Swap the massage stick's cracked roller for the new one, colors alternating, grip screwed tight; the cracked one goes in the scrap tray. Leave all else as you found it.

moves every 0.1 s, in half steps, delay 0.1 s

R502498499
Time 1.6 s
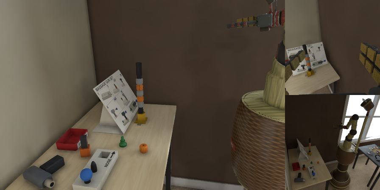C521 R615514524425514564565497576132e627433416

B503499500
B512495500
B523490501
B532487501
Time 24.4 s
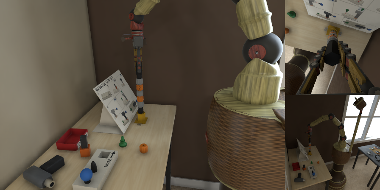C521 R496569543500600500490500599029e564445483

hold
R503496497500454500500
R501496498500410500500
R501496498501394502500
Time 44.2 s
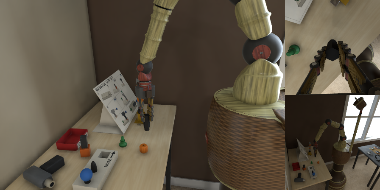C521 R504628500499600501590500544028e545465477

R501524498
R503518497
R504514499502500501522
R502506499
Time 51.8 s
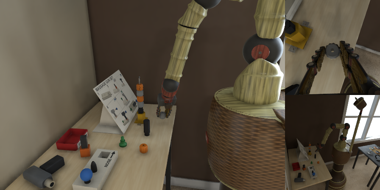C521 R528636529490583554598500519038e568481470

hold
R502514499e482512511
R502530499e472524518
R502530499e476526517
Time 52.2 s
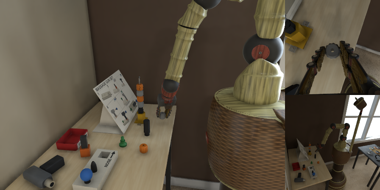C521 R528639529490584554598500519038e565484472

R500520500e480518512
R502516499e482514511
R504514499501500502523e484512510
R502506499e488508507
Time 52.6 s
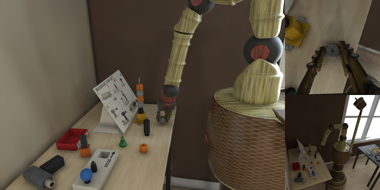C521 R528644529490584554598500519038e562487474

Re491506505
R501498498
hold
hold
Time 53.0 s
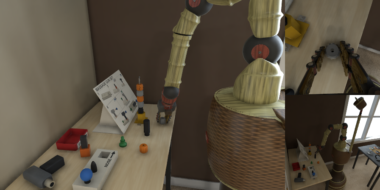C521 R528645529490583554598500519044e561487474

hold
hold
hold
hold
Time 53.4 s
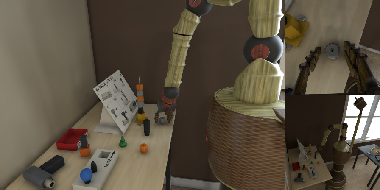C521 R528645529489583554598500519062e561487474

R504474491
R505448480
R503424472
R498412469500498500504
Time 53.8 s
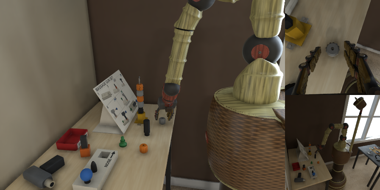C521 R529636525489583554598501519062e564479471

R481408476499496498500
R463410485498496499500
R448412493498496499500
R445414496497496497500
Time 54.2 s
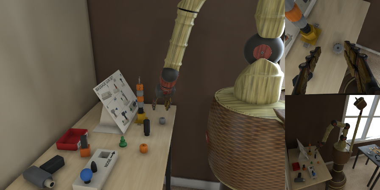C521 R521616522487584553598501522066e566462465

R445416496495494497500
R445416496496494499500
R446414498498494499500
R447418502498494499500
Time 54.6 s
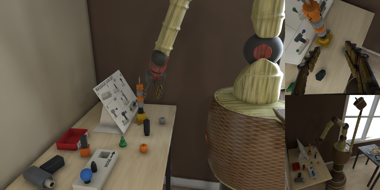C521 R510601521486585551597500526066e566451464

R449440520
R455466541498498501500
R466492559498498501500
R476508564
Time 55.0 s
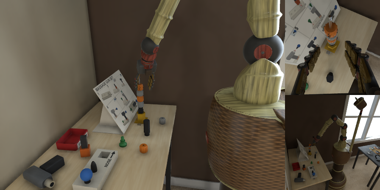C521 R499590529485586549596500529066e562445467

R486514556
R491508542501500502460
R494504531502500501460
R496500522502500499460
